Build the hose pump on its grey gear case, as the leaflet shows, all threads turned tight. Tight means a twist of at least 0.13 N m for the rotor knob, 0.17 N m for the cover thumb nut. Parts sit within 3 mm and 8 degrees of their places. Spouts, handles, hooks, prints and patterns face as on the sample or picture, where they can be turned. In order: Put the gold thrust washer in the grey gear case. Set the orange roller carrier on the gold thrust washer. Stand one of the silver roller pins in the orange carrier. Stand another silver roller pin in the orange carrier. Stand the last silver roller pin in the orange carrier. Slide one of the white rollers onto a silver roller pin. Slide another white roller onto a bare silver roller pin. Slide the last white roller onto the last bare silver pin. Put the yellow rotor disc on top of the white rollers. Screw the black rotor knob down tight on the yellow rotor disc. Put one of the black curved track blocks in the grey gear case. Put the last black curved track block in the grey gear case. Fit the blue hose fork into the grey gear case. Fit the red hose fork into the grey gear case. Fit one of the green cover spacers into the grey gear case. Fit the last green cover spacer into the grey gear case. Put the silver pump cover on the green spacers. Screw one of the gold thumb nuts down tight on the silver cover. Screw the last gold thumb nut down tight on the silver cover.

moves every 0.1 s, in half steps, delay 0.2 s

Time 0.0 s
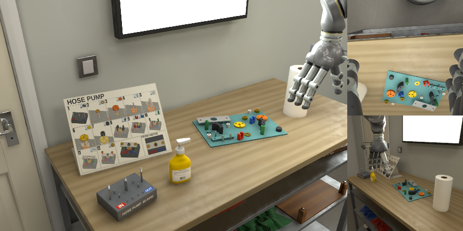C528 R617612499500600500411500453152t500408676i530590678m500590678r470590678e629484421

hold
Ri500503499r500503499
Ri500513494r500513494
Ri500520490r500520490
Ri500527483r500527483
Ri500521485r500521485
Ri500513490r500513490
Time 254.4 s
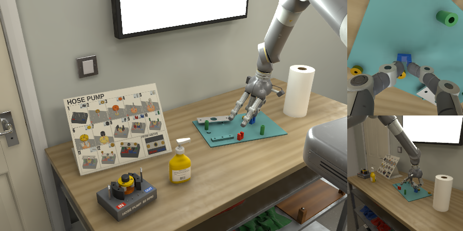C528 R582665567489599509431500427005t500486676i530624657m500514679r470624657e595524493

R500502500i500492506r500492506
Ri500492506r500492506
Ri500492505r500492505
Ri500492505r500492505
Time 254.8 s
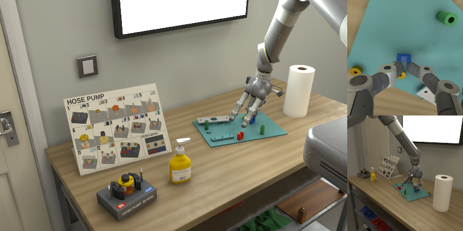C528 R582665567489599509431499427005t500486676i530615665m500513678r470615665e595525493

R500496500i500492505r500492505
R500482500i500492505r500492505
R500464500i500493504r500492504
R500448500
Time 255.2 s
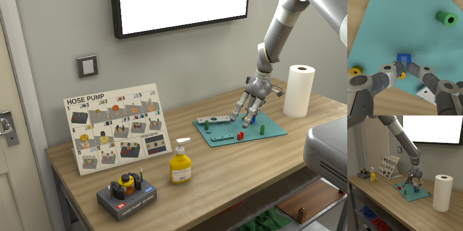C528 R582665567489599509431499427004t500486676i530606671m500513678r470606670e595524493

R500436500r500496502
R498422499500502500500r500497501
R497410495
R491402488e491446453
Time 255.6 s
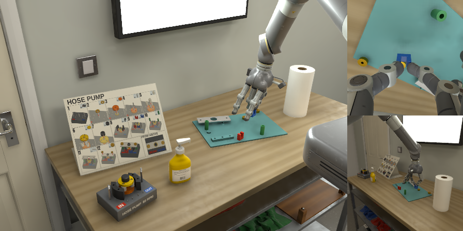C528 R582654567489599510431500427004t500486676i530599675m500513678r470597675e596518489

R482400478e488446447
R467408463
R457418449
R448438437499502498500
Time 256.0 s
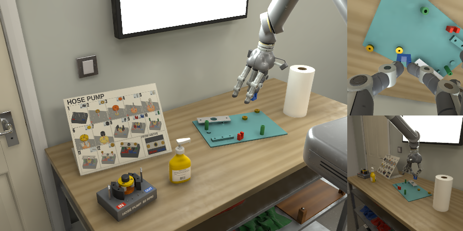C528 R580633564489599510431500428004t500486676i530598675m500513678r470595676e595505479

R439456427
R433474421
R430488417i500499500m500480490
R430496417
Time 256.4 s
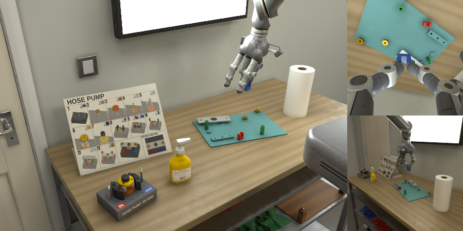C528 R569619551490599511430500428000t500489675i530598675m500507676r470595676e592494464

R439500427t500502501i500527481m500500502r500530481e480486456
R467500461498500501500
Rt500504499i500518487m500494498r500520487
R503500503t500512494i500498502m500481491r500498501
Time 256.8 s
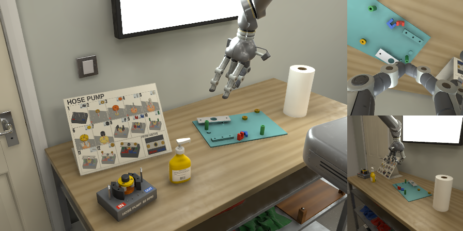C528 R554617534490599511430501428000t500489675i530604672m500508677r470602673e588489453

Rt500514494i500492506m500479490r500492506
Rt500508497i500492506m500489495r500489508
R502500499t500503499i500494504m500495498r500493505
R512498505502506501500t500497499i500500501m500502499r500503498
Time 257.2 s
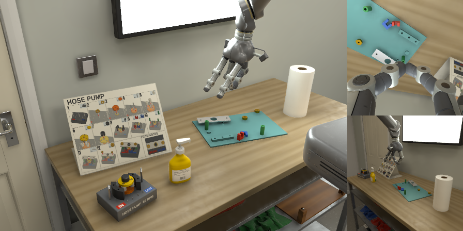C528 R553617533490599510430500428000t500490675i530617663m500507677r470614666e588489452

R523500510503514503500t500486500i500507495m500514501r500514489
R530518511506522507500t500479500i500511491m500521501r500512491
R534542511508530508500t500481500i500506495m500519501r500509493
R532552512508532508500i500508493m500511500
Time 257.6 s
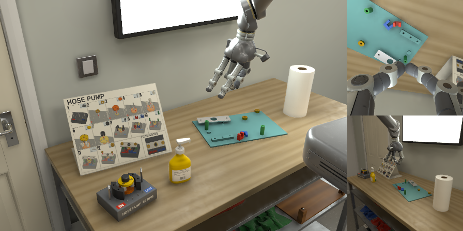C528 R555617534489599511427500432003t500486675i530617664m500512677r470610669e589488452

R527550509510532506500t500495500i500505496m500504500
R524550506510532506500i500503497r500505496
R520550505512530505500r500505496
R518550505512530505500t500501500m500499500r500505496
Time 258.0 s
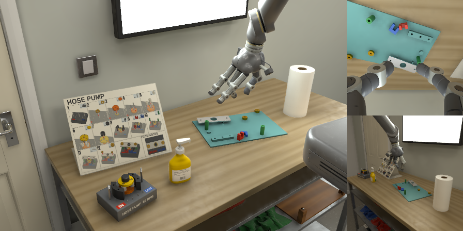C528 R562627536488597520413499451039t500468676i530624658m500530678r470616664e589490455

R514550505512532505500r500505495
R511552503511532503500r500504496
R510554499511530503500r500504496
R506554500513530501500r500503497
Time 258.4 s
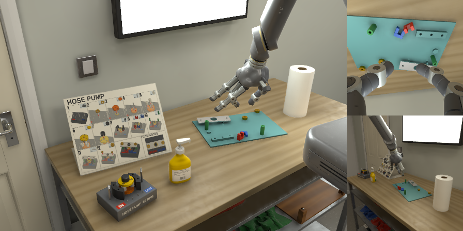C528 R566638538490595531403499474038t500468676i530625657m500529678r470621660e585494458

R507556502513532501500
R502558499513530501500
R502558499510528499500r500503497
R502550499508522500500r500503497
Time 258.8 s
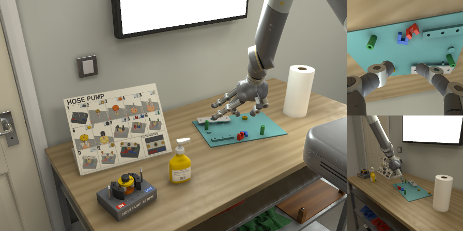C528 R568650538498591541400499498037t500469676i530625657m500529678r470619662e576501462

R499538498506516500500r500506494e472534512
R499520498504508499500
hold
hold
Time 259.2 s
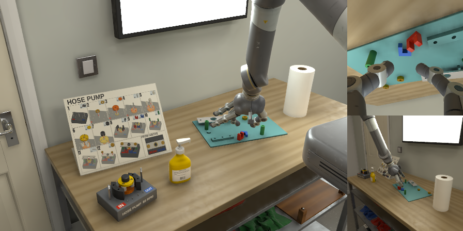C528 R568661538506589546401498516037t500469676i530625657m500529678r470617663e567510465

hold
R501514502
R501528504
R501532502501500502500
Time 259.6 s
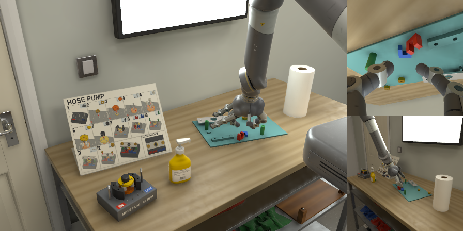C528 R568662538507588546401499517037t500469676i530625657m500529678r470619662e565511464

R501530502
R500526500
R499520498
R498510501
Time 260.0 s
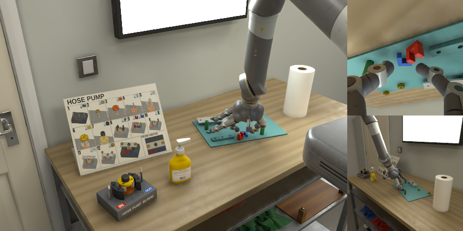C528 R569668539506588547401498517037t500469676i530625657m500529678r470619662e567515470

hold
hold
Rt500504500m500495500
hold
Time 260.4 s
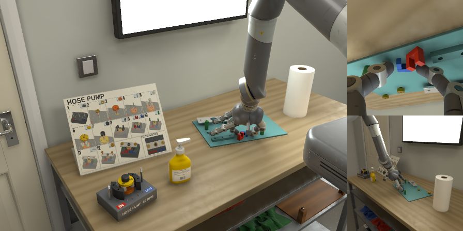C528 R568671539506588547401498517037t500469676i530625657m500529678r470619662e567517472

Rt500504500m500495500
Rt500504500m500495500
Rt500504500m500495500
Rt500504500m500495500
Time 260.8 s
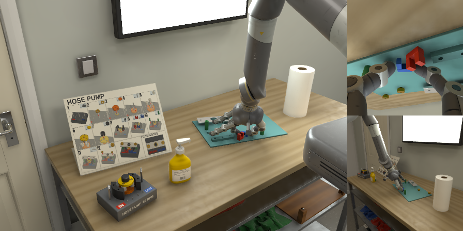C528 R568671539506588547401498517030t500471676i530625657m500524678r470619662e567517472

Rt500499500m500499499
Rt500502499i500498502m500495498r500505496
Rt500505498i500493506m500490496r500501499
Rt500508498i500493506m500489496r500496503
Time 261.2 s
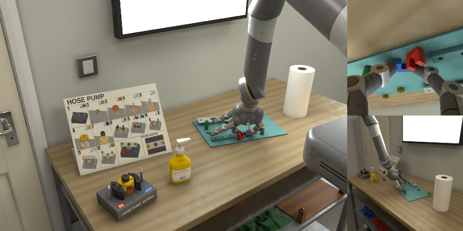C528 R568671539506588547401498517025t500473676i530625657m500521679r470619662e567517472

Ri500492506r500493506
Ri500492506r500494505
Ri500492506r500496503
Ri500492505r500496503
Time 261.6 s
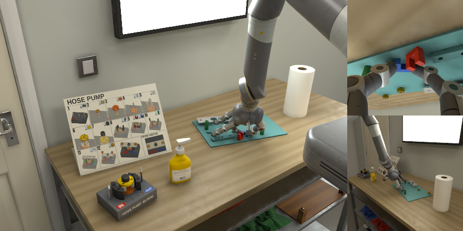C528 R568671539506588547401498517023t500474675i530618663m500519677r470614666e567517472

Ri500492505
Ri500492505
R504496499i500492505r500499501
R504486499
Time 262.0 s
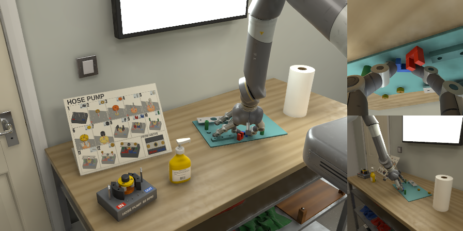C528 R568671539506588547401498517022t500474675i530611667m500520677r470609669e567517472

R504474501499504498500i500492505
R502466501499510498500i500492504m500490497
R502466501499520498500m500491497
R507472504499526498500t500506498i500495502m500493498
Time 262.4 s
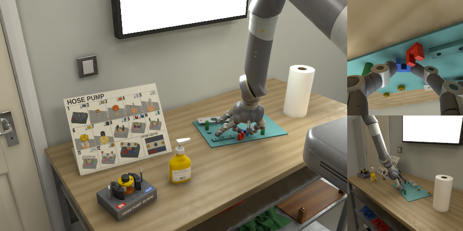C528 R569668539507588546402498518022t500474675i530603672m500520677r470607671e566515469

R508476508502530499500i500496502m500491497
R513478511502534499500t500507498m500490497
R518478512500536500500
R518482514499536498500m500489497
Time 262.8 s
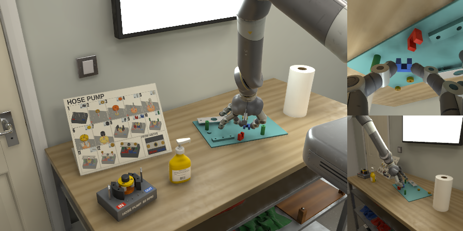C528 R571662540515588544407498536023t500474675i530596675m500520678r470606671e551518454

R521488515501536498500
R523492515501536498500
R522492513499536498500
R523494515500536500500
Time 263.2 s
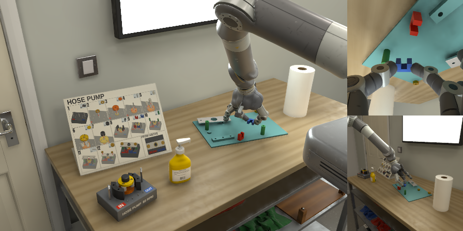C528 R575658542527588539420498560022t500474675i530595676m500520678r470606671e536534442

R523496515500536500500
R523498515499536498500
R520498513500536500500e495548520
R520500513499534502500e502540529
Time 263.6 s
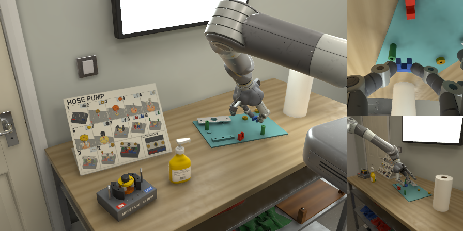C528 R580656545537588530440498580022t500474675i530595677m500520678r470606671e532546442

R523500515497532505500
R522500513493528514500
R519500509492524523500
R517498510491522527500
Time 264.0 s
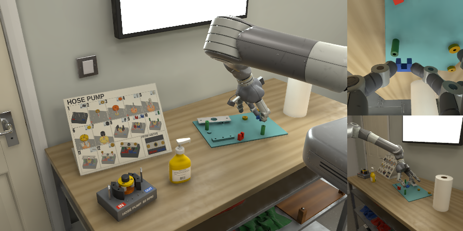C528 R585656548542589518463499593022t500474675i530595677m500520678r470606671e533554448

R517498510491520529500t500506498m500491497
R517500508494520531500m500492497
R517500508496520530500t500503499i500504498m500496498r500504497
R517500508496518530500t500504499i500506497m500495498r500505497
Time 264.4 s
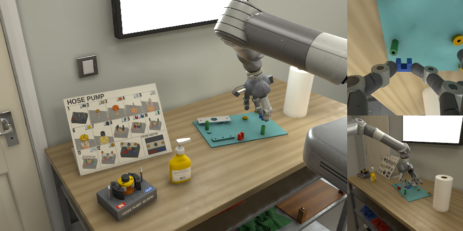C528 R588656549526596506480499598022t500474675i530595677m500520678r470606671e541546461

R519500509494516533500t500503499i500508496r500506496e558466555
R521502509495508535500i500506497r500506496e565468557
R521504509497502536500t500504499m500494498e574468559
R521504509498500538500t500505499i500500499m500493498r500501499e582472559
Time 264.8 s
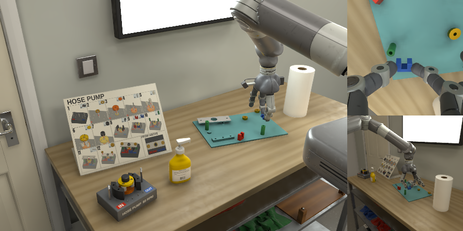C528 R591656551503600501494499600023t500474675i530600674m500521678r470610669e553538473

R523506508498500538500i500497501m500491497r500498501e586482558
R523508510498500538500t500506498i500495503m500490497r500497502e588494559
R521508509495500536500t500507498i500495503m500489496
R519510509495500536500i500495502m500489496r500501499
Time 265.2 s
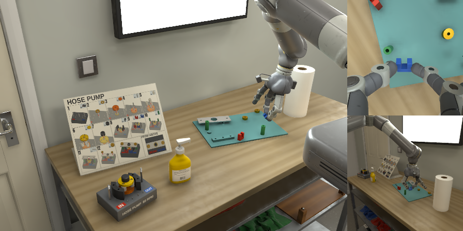C528 R595657553476597499495499600023t500474676i530601673m500520678r470610669e570532485

R521514509498500538500t500508498
R521518507498502538500i500498501
R518520505498502538500
R514524507497500536500
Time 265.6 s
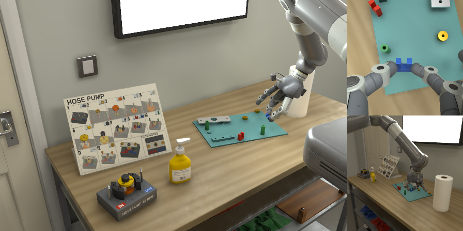C528 R599659555450587497494500600022t500475676i530595676m500520678r470604673e590534496

R514526505497500536500
R509528504496500538500
R507526502497500534500
R504518499499500519500
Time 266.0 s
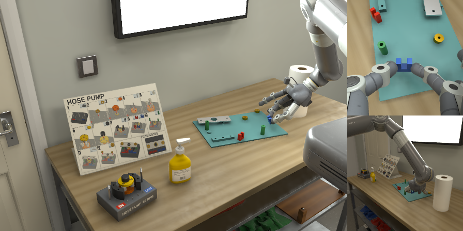C528 R602664556428570497495500600022t500475676i530595676m500520678r470603673e610544504

Rt500506498m500490497r500505497e505514503
Rt500504499i500502499m500494499r500506496
R500500500500502500500t500503499i500506497m500495499r500508495
Ri500508496r500507495
